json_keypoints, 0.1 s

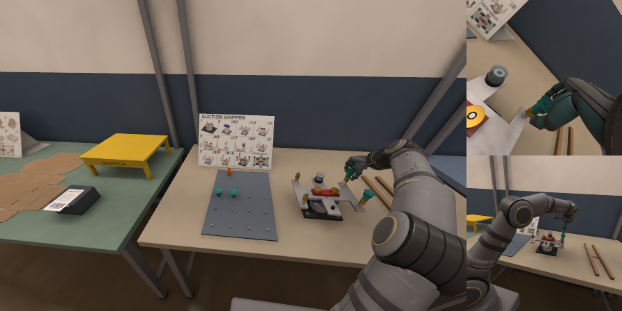R 554 -254 140, 6 1 -100, 100 2 6, 22, tips 13 16 104, 13 64 105, 6 37 56. Base. Camera 27 167 563, 82 9 -57, 11 -99 0
{"arm": {"points": [547.0, -254.9, 260.1, 533.6, -254.5, 139.1, 575.2, -253.7, 141.6], "thumb": [13.0, 15.8, 104.0], "index": [13.0, 63.7, 104.8], "middle": [5.9, 36.7, 56.4]}, "base": [0.0, 0.0, 0.000]}

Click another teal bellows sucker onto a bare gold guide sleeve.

{"arm": {"points": [547.0, -255.0, 259.8, 531.4, -254.6, 138.6, 577.5, -253.7, 141.4], "thumb": [13.0, 11.8, 104.2], "index": [13.1, 66.2, 105.1], "middle": [4.9, 36.7, 61.3]}, "base": [0.0, -0.1, 0.000]}
